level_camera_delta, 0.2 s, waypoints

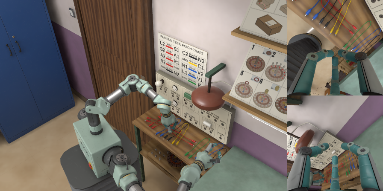R 293 1194 986, 64 16 75, -2 98 -19, 38, tips 0 -28 147, 24 13 146, -23 13 146. L 85 1348 1297, 17 98 8, 89 -19 41, 12, tips 0 17 145, 11 -6 144, -11 -6 144. Base. Camera 1551, -4 63 78, 100 7 0

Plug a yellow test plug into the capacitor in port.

R509538565516475504501t500500500i501500500m499500500 L515555508502475497509t500501502i505497502m495497502 B500500500
